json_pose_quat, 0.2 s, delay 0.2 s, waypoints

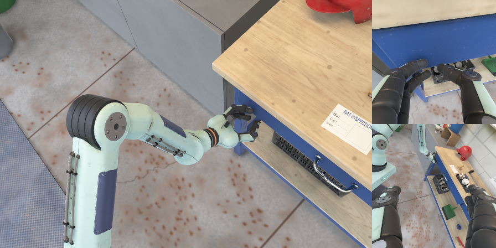R 544 -12 477, -3 81 -58, 88 30 37, 152, tips 0 -92 177, 15 90 178, -15 90 178. L 490 783 25, 72 50 -49, 57 -82 0, 18, tips 0 19 177, 15 -24 179, -15 -18 178. Camera 405 309 1078, -12 40 -91, 99 1 -12
{"right": {"position": [0.544, -0.012, 0.477], "rotation": [0.244, -0.451, -0.767, -0.385], "gripper": 0.152, "thumb": [0.000, -0.092, 0.177], "index": [0.015, 0.090, 0.178], "middle": [-0.015, 0.090, 0.178]}, "left": {"position": [0.490, 0.783, 0.025], "rotation": [0.152, -0.823, -0.259, -0.483], "gripper": 0.018, "thumb": [0.000, 0.019, 0.177], "index": [0.015, -0.024, 0.179], "middle": [-0.015, -0.018, 0.178]}}

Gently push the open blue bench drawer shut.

{"right": {"position": [0.544, -0.012, 0.478], "rotation": [0.246, -0.450, -0.768, -0.384]}, "left": {"position": [0.511, 0.808, 0.026], "rotation": [0.158, -0.819, -0.265, -0.484], "gripper": 0.025, "index": [0.015, -0.037, 0.183]}}
